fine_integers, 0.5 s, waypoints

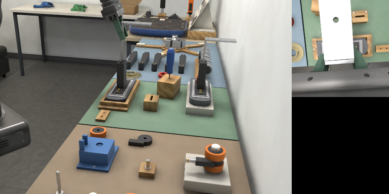R 595 -77 1009, 22 -30 -93, -81 -59 0, 40. Base. Camera -200 -957 1267, 67 63 -40, 70 -72 3
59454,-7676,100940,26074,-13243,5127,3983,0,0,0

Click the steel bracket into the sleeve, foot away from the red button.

59443,-7660,100041,26008,-13212,5202,44,-13,-7,0
